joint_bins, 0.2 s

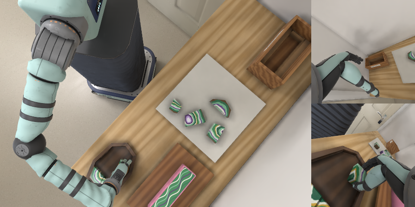R joints -21 68 14 77 140 -95 -70, 243 -568 43, 0 0 -100, 41 91 0, 41, tips 13 12 105, 17 66 105, 3 66 105. L joints 131 45 -86 86 128 -100 100, 478 14 499, 0 0 -100, -100 0 0, 81, tips 13 10 103, 18 -89 104, 3 -90 105. Torso joints 324. Base. Camera 356 -422 1041, -4 14 -99, 98 21 -1

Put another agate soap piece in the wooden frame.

130 126 126 126 126 129 126 82 128 128 128 128 128 128 128 128 128 128 128 128 128 128 128 128 255 128 128 128 128 128 128 128 128 128 128 128 128 128
